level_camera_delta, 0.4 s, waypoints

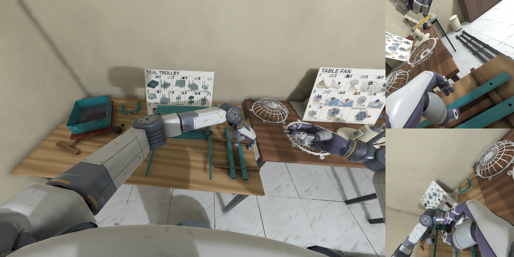R 353 349 285, -100 0 9, 8 34 94, 14, tips 16 32 124, 24 61 125, 6 61 125, -10 43 56, -22 42 51. L 253 552 359, -1 100 -9, -100 0 8, 34, tips 15 -22 124, 24 -71 126, 6 -71 125, -10 -40 66, -21 -39 60. Base. Head 5 49. Camera 618, 0 76 65, 100 0 0

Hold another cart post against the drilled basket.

R500500500500500500487t500512496i499494498m500495498r500500500l501499501 L500513500500500500499t500499500i500500500m500500500r499500500l500500500 E500500
